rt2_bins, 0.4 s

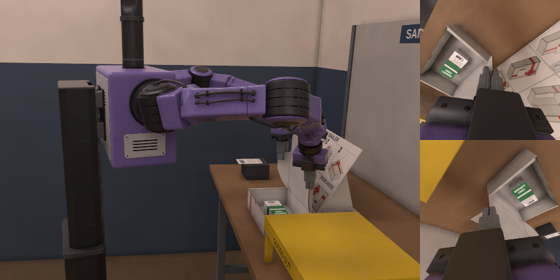R 556 -178 194, 24 21 -95, -67 74 0, 2. L 638 120 195, 1 -2 -100, 94 34 0, 6. Base. Camera -151 -1120 603, 36 90 -24, 93 -36 2

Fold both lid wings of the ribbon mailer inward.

0 121 139 128 128 127 71 254 120 123 128 128 127 186 254 128 128 128
